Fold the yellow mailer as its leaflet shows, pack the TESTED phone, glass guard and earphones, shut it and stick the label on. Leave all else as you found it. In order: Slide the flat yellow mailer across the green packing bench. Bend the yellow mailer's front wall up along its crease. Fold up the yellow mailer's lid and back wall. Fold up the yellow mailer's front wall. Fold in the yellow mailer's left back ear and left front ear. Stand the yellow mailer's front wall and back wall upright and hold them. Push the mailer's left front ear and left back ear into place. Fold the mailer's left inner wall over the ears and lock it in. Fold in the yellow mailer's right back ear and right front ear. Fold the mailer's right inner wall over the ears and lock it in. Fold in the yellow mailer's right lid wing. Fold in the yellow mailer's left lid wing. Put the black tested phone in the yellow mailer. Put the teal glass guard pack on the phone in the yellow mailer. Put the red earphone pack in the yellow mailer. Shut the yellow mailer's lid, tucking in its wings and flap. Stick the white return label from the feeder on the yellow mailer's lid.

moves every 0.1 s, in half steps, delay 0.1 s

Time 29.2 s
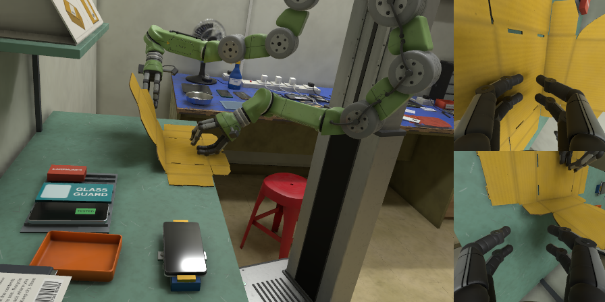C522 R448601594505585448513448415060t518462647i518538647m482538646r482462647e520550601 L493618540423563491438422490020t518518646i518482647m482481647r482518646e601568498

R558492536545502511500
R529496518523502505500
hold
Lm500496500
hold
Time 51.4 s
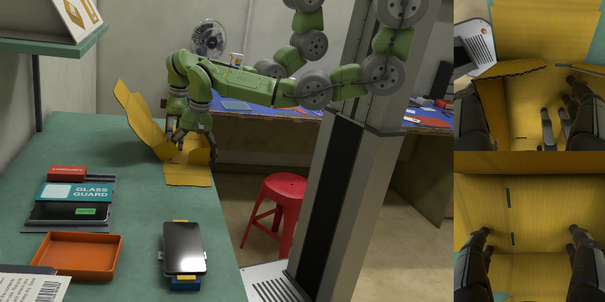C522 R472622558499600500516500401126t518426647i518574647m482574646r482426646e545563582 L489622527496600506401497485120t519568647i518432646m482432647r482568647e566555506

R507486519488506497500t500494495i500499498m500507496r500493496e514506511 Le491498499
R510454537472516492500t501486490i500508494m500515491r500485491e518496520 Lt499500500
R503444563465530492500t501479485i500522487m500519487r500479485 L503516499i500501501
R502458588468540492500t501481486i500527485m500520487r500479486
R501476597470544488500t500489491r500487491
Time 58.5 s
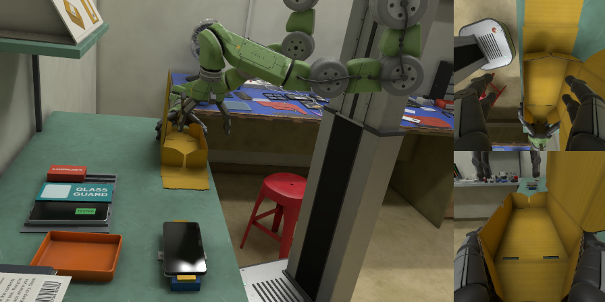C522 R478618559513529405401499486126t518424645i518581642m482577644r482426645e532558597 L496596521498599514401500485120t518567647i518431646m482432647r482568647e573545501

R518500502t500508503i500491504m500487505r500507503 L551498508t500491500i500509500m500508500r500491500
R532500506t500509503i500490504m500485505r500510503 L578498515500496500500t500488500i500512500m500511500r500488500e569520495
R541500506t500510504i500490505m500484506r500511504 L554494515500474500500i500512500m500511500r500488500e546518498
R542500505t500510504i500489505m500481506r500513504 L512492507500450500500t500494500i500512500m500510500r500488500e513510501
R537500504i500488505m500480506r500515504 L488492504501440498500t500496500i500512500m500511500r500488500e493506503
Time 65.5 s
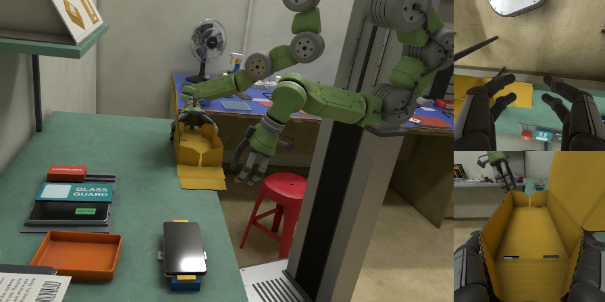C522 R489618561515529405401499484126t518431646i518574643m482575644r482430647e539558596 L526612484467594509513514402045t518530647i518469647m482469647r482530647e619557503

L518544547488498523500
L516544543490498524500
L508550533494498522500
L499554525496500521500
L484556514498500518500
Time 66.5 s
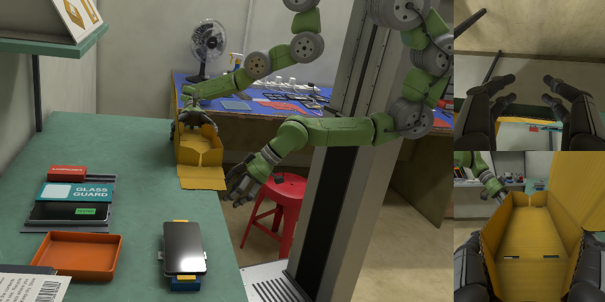C522 R489618561515528405401499484126t518431647i518574643m482575644r482430647e539557596 L520635495442582499513508401045t518530647i518469647m482469647r482530647e630564498

L497454498506500501500
L497458498512502500500
R504504500 L493464500517504496500
L490466501519506495500m500500499
L486464503520506494500m500499499
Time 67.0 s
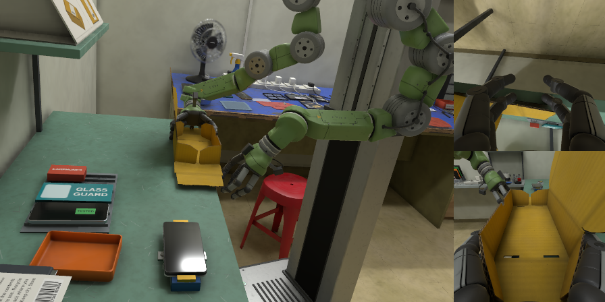C522 R489617561513527405401499486126t519431646i518575643m482576644r482430647e539557596 L519626495445583507511516402045t518530647i518469647m482471647r482530647e628562501

L485466505520504494500
L488474504515502495500m500497500
Lm500495501
Lm500494501
L493490500m500493501
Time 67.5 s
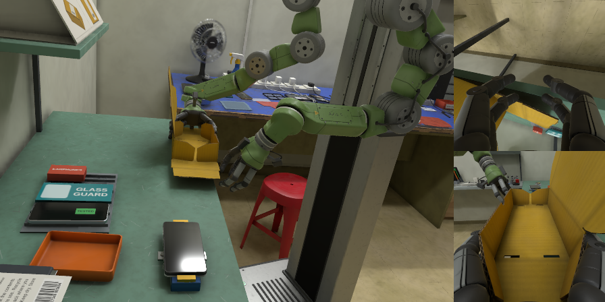C522 R488617561511526404401499488126t519431647i518576642m482576644r482431647e539557596 L518622496450584518509526404045t518530647i518469647m482474645r482530647e624562502

L493492500500500504500m500492501
L497502498493496507500m500491502
L500514496486494510500m500490502
L505522496481492512500m500491501
L507522497479492508500
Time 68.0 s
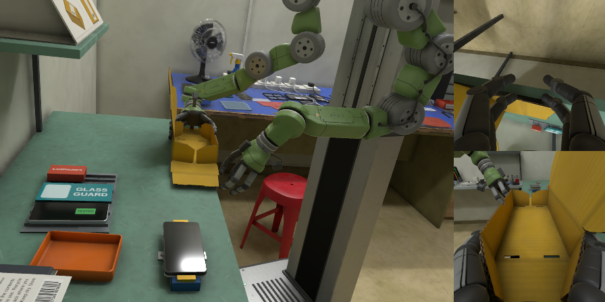C522 R488617561511527404401499488126t519432647i518575643m482576644r482431647e540557596 L518625495446583511510519402045t518530647i518469647m482469647r482530647e626562502

Re493496500 L524518503483494504500m500495500e534504483
L542514507490496496500
L541486509501498484500m500501500
L522452506509502470500m500505500
L492442505515504460500
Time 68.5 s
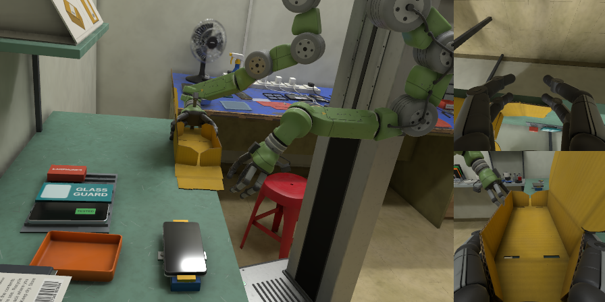C522 R489618561514528405401499485126t518432647i518575643m482576644r482431647e539557596 L526624496453588503514511402045t518530647i518469647m482465647r482530647e631561499

L465446504517506457500m500504500
L442460502516506458500
L429476501514506459500
Rt500539504 L423488502513504463500
L429496505512504470500
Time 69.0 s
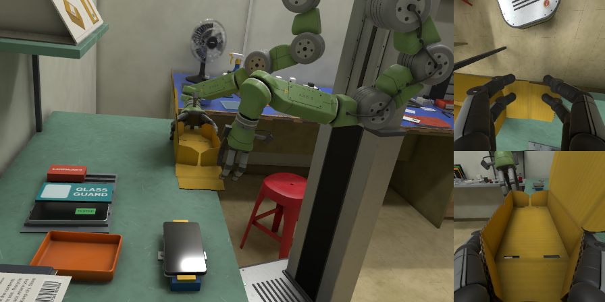C522 R489618561515528405401499485126t519432647i518575643m482576644r482431647e539557596 L512616498488598517515519403045t518530647i518469647m482469647r482530647e596559496

L457500504507502481500
L487500502
hold
hold
hold
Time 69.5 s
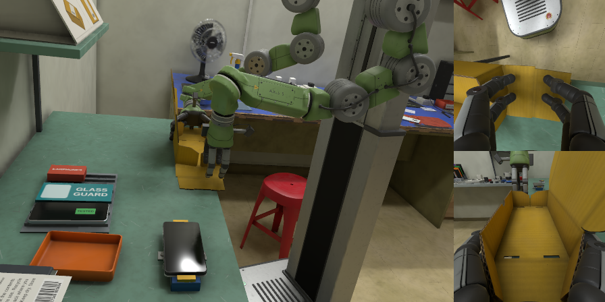C522 R489618561515528405401499484126t519432647i518575643m482576644r482431647e539557596 L507616498497598521516521403045t518530647i518469647m482469647r482530647e585557495

hold
Re494490501 L494500525e493488503
L487502548500502500500e488488509
L487502560e488494512
Rt500541504 L491504565498500499500m500490501e489500514
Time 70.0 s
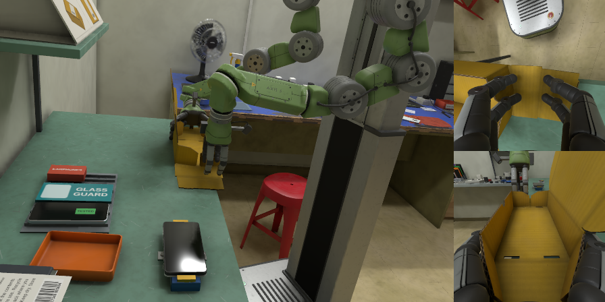C522 R488618562515529405401499484126t518432647i518575643m482576644r482431647e538556597 L505616503497598520515521403039t518530647i518475646m482482645r482530647e584555496

L491502567494500499500i500490501m500482503e488498516
L493504569491500499500i500481503m500473504e488500519
L495506570490500501500i500472505m500467507
R503498499500500500500 L503498499500500500500t500496500m500459508r500495500
L503500488i500458509m500456508
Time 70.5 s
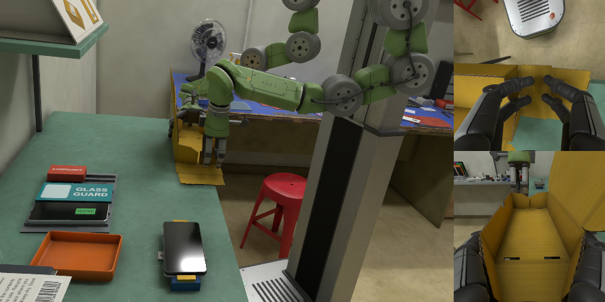C522 R487617567516529406402498482126t518432647i518575643m482576644r482431647e534555600 L505615511498598519514520403026t518530647i518488644m482487644r482530647e583554497

Li500465504m500462503r500496500
Li500486501m500471501
Lm500473500
R507502485t500539504i500441505m500440504r500554501 L499500513
Rt500531505i500453508m500452507r500542504 L501500498500498500500i500491500m500476500
Rt500523506i500463509m500462508r500531505 L504500479503496502500
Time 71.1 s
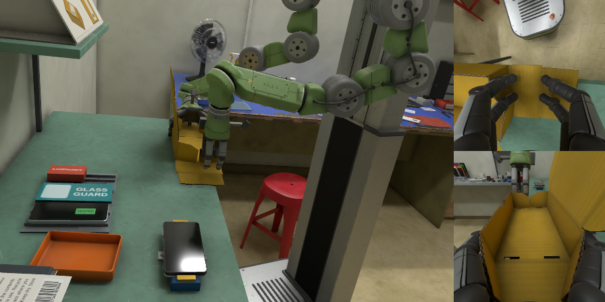C522 R487617568516529406402498482126t518432647i518575643m482576644r482431647e534554600 L505616509498598519515519403039t518526647i518471647m482472647r482526647e583554497

Rt500519505i500470509m500469508r500524505 L499502464508496503500i500494500m500480500
Rt500516505i500474509m500474507r500520504 L490504459513498506500i500503500m500486499
Rt500516505i500477508m500478507r500518504 L479506466518498504500i500509499m500503500
Rt500514505i500479508m500480506r500516504 L468508476521498504500i500510499m500518499
Rt500514505i500480507m500482506r500514504 L473506486517500503500m500521499
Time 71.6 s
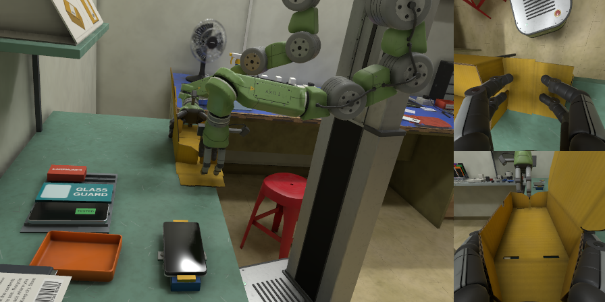C522 R488617565516529406401498483126t518428646i518577643m482576644r482429646e535555599 L501617501495595531517532407041t518526647i518469647m482454648r482526647e580555493

Rt500514505i500481507m500484506r500513504 L490502494m500516499
Rt500514504m500485505r500513503
Ri500482506r500512503 Lm500504500
Rt500514504i500483506m500486505
hold
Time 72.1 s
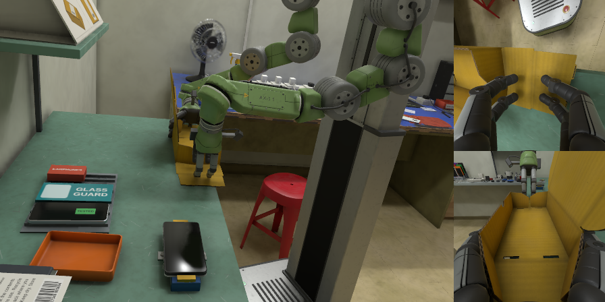C522 R487617566516529406401498483126t518427646i518578643m482577644r482428646e535555599 L499617500494593536516537408037t518526647i518474647m482473647r482526647e579555492

hold
R503498499t500512504
hold
R504498500i500484506
hold
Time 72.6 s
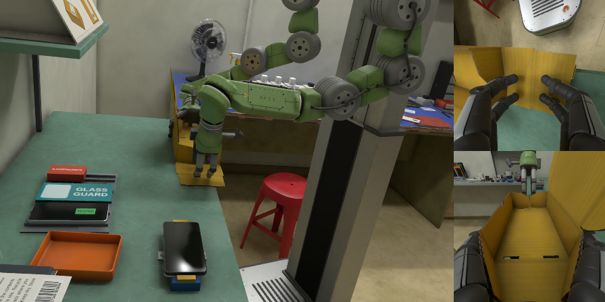C522 R488617566515529406401498483126t518427646i518578643m482577644r482428646e536555599 L499618500494593536516536408037t518526647i518474647m482474647r482526647e579555492

hold
R502500501 L501498510t500504500i500496500m500495500r500505500
R502500504e503504499 L499498521497502501500
R504502505501500498500e506508499 L500498526496502500500r500504500
R505502503e506510499 L500498526e500500504
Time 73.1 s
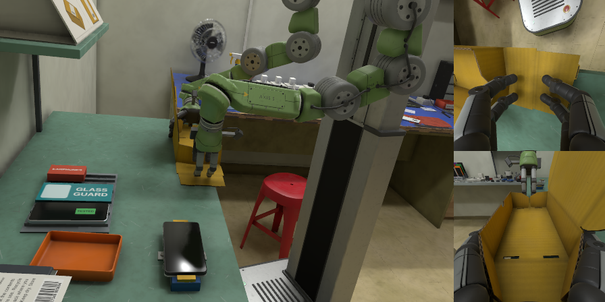C522 R488617566515529406401498483126t518427646i518578643m482577644r482428646e536555599 L499617502494593535516536408042t518529647i518471647m482471647r482529647e579555493

R505502503 L500500523
L500500523
R503500499503500499500 L500500523500502500500
R504500498m500487504 L500502523
L501504517m500491501
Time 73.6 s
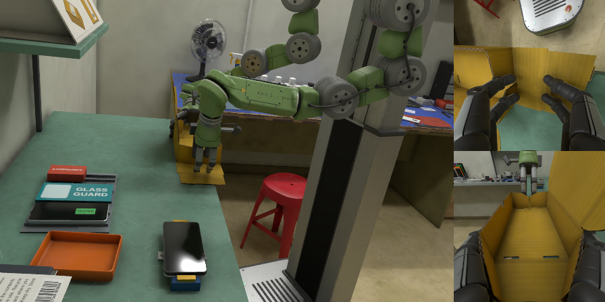C522 R488618567515530406401499484126t518427646i518579643m482577644r482428646e536556599 L498617508494594534516534407044t518530647i518470647m482477646r482530647e578555495

Lm500487502
Li500496501m500485502
L502506508m500482503
Li500495501m500480503
Lm500479502
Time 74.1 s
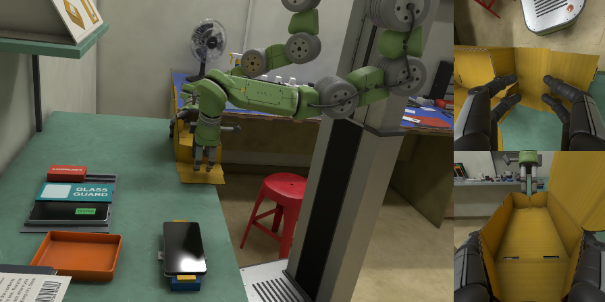C522 R488618568515529406401499484126t518427646i518579643m482577644r482429646e536556599 L498617509494594535515535408042t518530647i518472646m482475646r482530647e578555495

Li500494501m500482501
Lm500483501
Lm500484501
Rt501515505i500482507m500486505r500513504 Li500493501
Rt501528506i500463509m500467508r500533505 Lm500485500
Rt501543505i500441507m500444506r500556502 L502504508497500501500
Rt500545504i500437505m500441504r500559500 Li500493501
Rm500440504r500559500 L503504507
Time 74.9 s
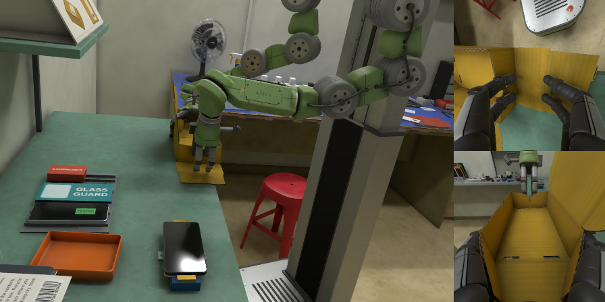C522 R488618568516529406401499483126t518431647i518576643m482576644r482431647e536556599 L498617509494594535515535408043t518530647i518471647m482469647r482530647e578555495

L521498485493500507500i500492501
L548490452488498516500
L576480434481496523500i500496500m500495500
L592474439475496525500i500503499m500509500
L599478446473496525500i500505499m500512500
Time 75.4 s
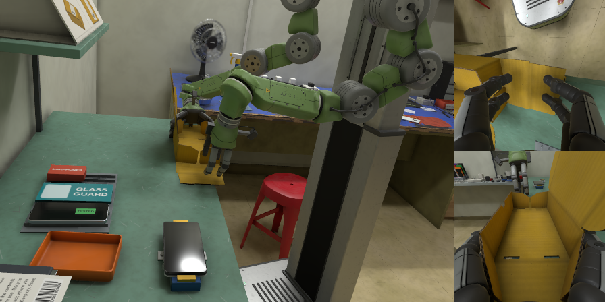C522 R488618567515529406401499484126t518431647i518575643m482576644r482431647e536556599 L511613498479595523513526404050t518530647i518464647m482458647r482530647e600557497

L599488446471494524500i500505499m500511500
L571494461480496518500
L532498482
L506500494497500501500
R498500499
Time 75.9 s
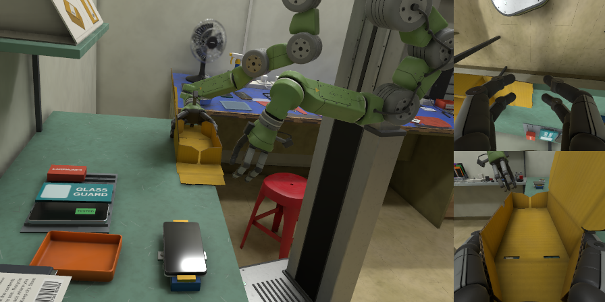C522 R489618567515529406401499484126t518431647i518575643m482576644r482431647e537557599 L525612489467594509513514402045t518530647i518469646m482469647r482530647e620556501

L500502500
L514528504493498515500
L532564506485494535500
L531576503485496540500
L513566501491498530500
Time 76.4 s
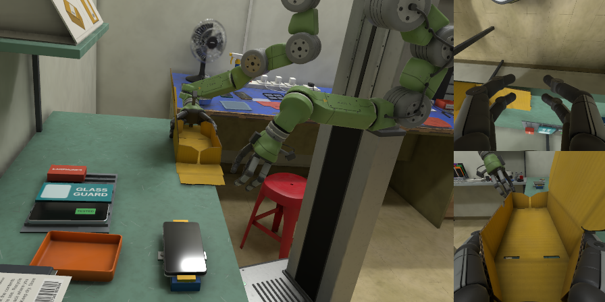C522 R488618567516529406401499484126t518431647i518575643m482576644r482431647e536557599 L528622490450587501513509401045t518530647i518469646m482469647r482530647e634558503

L489558498497500517500
L473556495498500511500
L460546492
L453532492498500503500
L465500492
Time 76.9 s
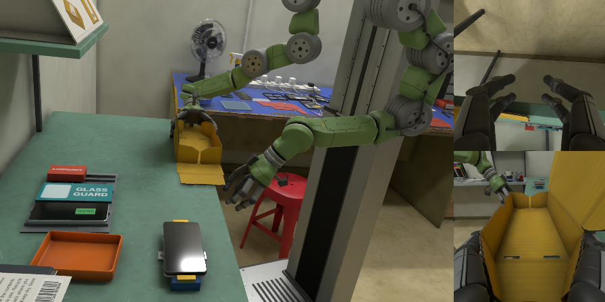C522 R488618567516529406401499484126t518431647i518575643m482576644r482431647e536556599 L521634489443582499513508401045t518530647i518469646m482469647r482530647e632563502

L487468494
L499444497506500501500
L500434500514504499500
L494428510523506493500m500501499
L487428520529508487500
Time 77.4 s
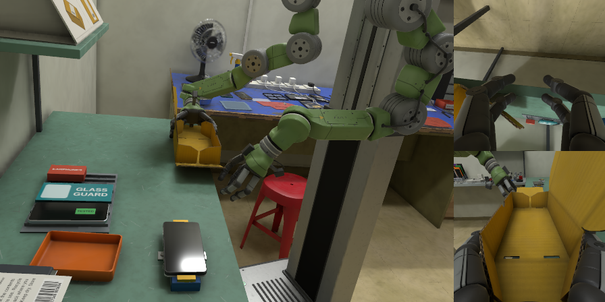C522 R488618567515529405401500485126t518431647i518576643m482576644r482431647e537557599 L518623489443582505511514402045t518530647i518469646m482469647r482530647e628562503

R502500501502498501500 L481440526533510485500
L480458525530510486500
L481468523530510486500
L480472525530510486500
L468470532531512479500
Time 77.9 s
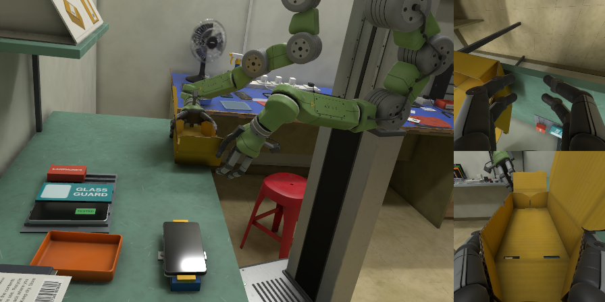C522 R488618567514529405401500485126t518431647i518575643m482576644r482431647e537557599 L514611496455583532506539408045t518530647i518469646m482471646r482530647e616561502

L451468545536514468500m500498501
L439470549534516464500
L434478546526514469500
R501500498 L454486533517508480500
L482494515m500501500
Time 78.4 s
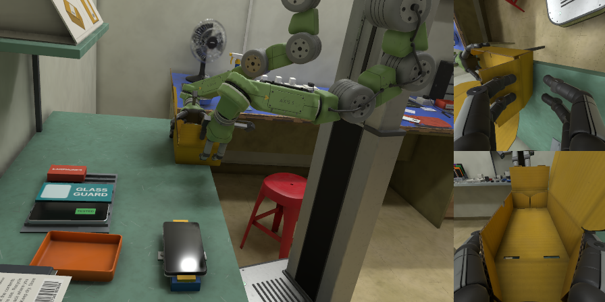C522 R488618567515529405401499484126t518431647i518575643m482576644r482431647e537556599 L500605508482579558509560421044t518530647i518471646m482469647r482530647e588556493

Li500498501
Le496554500
L504500500500500500500i500497501m500499500
hold
Rt500538504i500447506m500445505r500553501 L500500500i500496501
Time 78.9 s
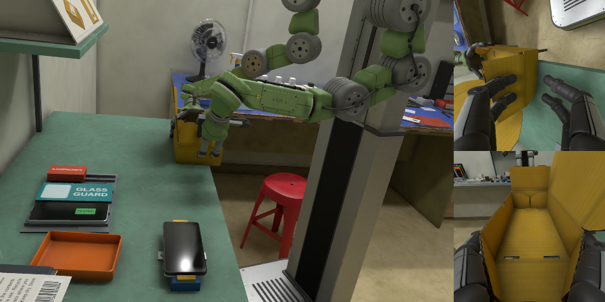C522 R488618567515529405401499484126t518431647i518575643m482576644r482431647e536557599 L499604509484579560510562422043t518530647i518471646m482470647r482530647e584555492

Rt500517504i500476507m500476507r500524505
Rt500499500i500500501m500500501r500500501 Li500496501
Ri500501501m500501500r500499500 Li500496501
Rt500499500i500500501m500501500r500499500
Rt500500501i500499502m500500501r500499501 Li500497500
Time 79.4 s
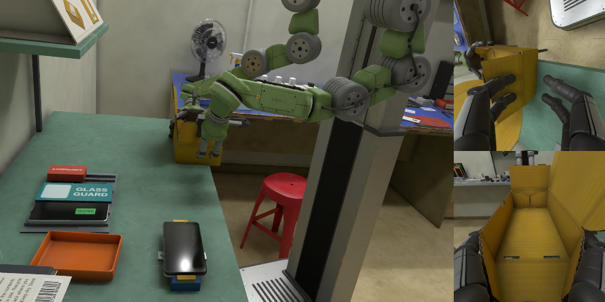C522 R488618567515530406401499484126t518427646i518581641m482580643r482427646e537557599 L499604509484579560510562422045t518530647i518469647m482469647r482530647e584555492

Rt500499500i500499502m500502500r500498500 Li500497500
Rt500493497i500502500m500504498r500492496
Rt500492496i500500501m500502498r500492495
Rt500492496i500497502m500501499r500491495 Li500498500
Ri500496502r500495497
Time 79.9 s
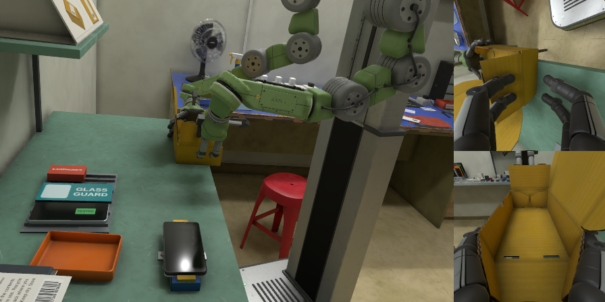C522 R488618567515530406401500484126t518418642i518585641m482583641r482419642e537556599 L499604509484579560510561422046t518530647i518468647m482469647r482530647e584555492

Ri500494503m500499501r500499500 L500498512503502495500i500499500
Ri500494503m500498501r500502501 L494498529508504491500
Rr500502501 L492502540508504491500
Rt500504502i500492503m500494502r500506502 L494510541i500498500
Rt500509504i500488505m500491504r500510504 L495520535
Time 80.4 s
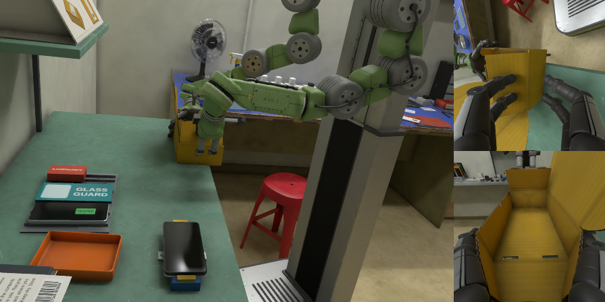C522 R488618567515530406401500484126t518416641i518581643m482581643r482419642e537556599 L498605516490577564512564424044t518530647i518471646m482472646r482530647e580554492

Ri500490504 L498526529
L502528520497500501500m500496501
Ri500492503 L503528511496500500500i500501500m500496501
Ri500490504m500495502r500506503 L502528504494500499500m500497501
L503528499491500499500
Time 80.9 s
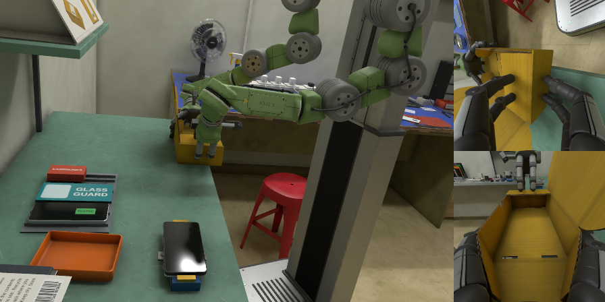C522 R488618567515530406401500484126t518423644i518577644m482576645r482424645e537556599 L497612520490578562512563423046t518530647i518468646m482468647r482530647e579557493

Rt500500501i500494503m500498501r500504502 L502522501487500499500i500502500
Rt500499500i500496502m500501499r500502500 L501514506480500497500m500501500
Rt500499500i500497502m500503499r500501500 L502508508474500496500i500503500m500502500
Ri500497502m500503499r500499500 L501506510474500496500i500504501m500503500
Rt500499499i500498501m500503499r500498499 L502506508474500496500
